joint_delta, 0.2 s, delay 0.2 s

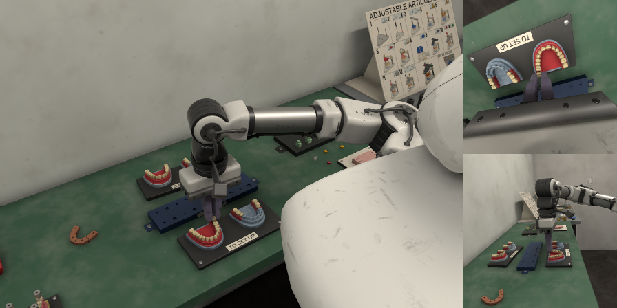R joints 40 99 -76 120 -75 97 -105, 617 146 46, 0 0 -100, -12 99 0, 7. Torso joints 459. Base. Camera -19 338 689, 75 -28 -60, -36 -93 -1

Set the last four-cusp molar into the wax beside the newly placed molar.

R500492487505487492502493
